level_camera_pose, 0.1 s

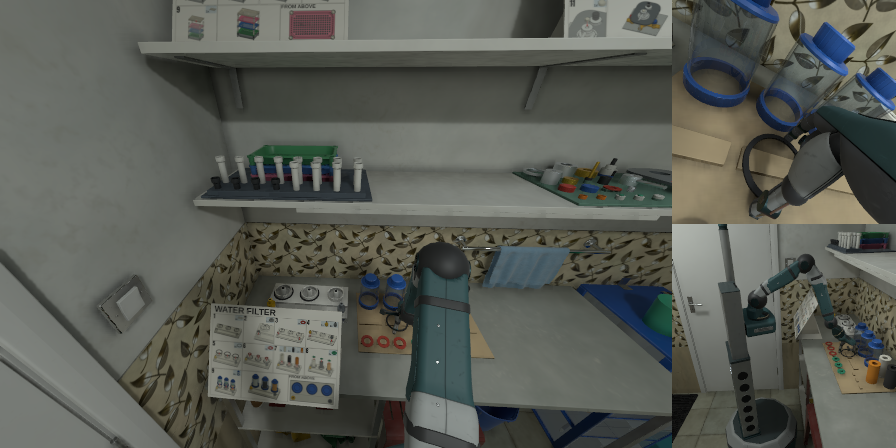R 256 822 605, -11 99 5, 41 0 91, 59, tips 15 -4 125, 16 96 125, 6 44 72. Base. Camera 847, 0 50 86, 100 0 0
R564706401489599505541500591059t500500500i500500500m500500500 B500500500

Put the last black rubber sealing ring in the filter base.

R564704401489599505541500591057t500501500i500499500
